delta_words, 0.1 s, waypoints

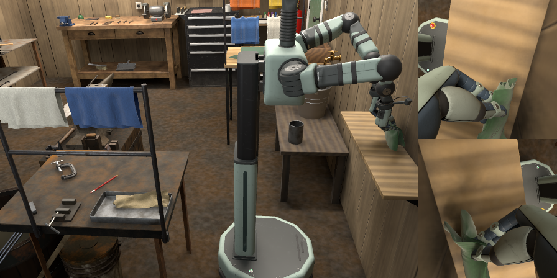R 747 720 1371, 71 64 28, -60 77 -23, 0, tips 9 29 106, 19 41 105, 3 43 107, -11 38 102. L 768 718 1470, 66 62 -43, 52 -79 -34, 0, tips 16 -31 107, 17 -46 106, 1 -41 106, -10 -37 102. Base. Camera 1724, -2 47 88, 100 4 0

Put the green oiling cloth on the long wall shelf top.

R left 1 down 5 near 1 tipleft 1 close 1t505522493i498490496m501492496r500500500 L left 2 down 7 away 1 tipaway 1 tipleft 1t500464483i499521490m503509495r500502499 B500500499
